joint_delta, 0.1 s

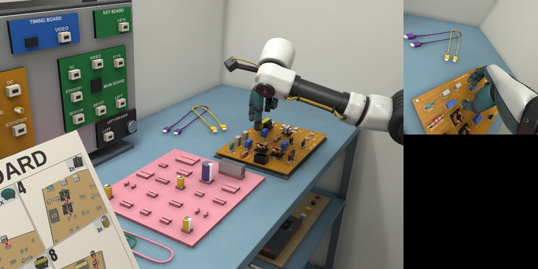R joints 20 20 85 -17 -93 74, 475 -464 82, 4 1 -100, 17 -99 0, 45, tips 15 18 124, 24 79 126, 6 77 125, -10 41 66, -21 39 60. Torso joints 386. Base. Camera 420 589 489, 17 -90 -40, -98 -20 3

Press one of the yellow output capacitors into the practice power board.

R476472551503532428484t500506500i500491500m500492500r500500499l500500500 B500500500
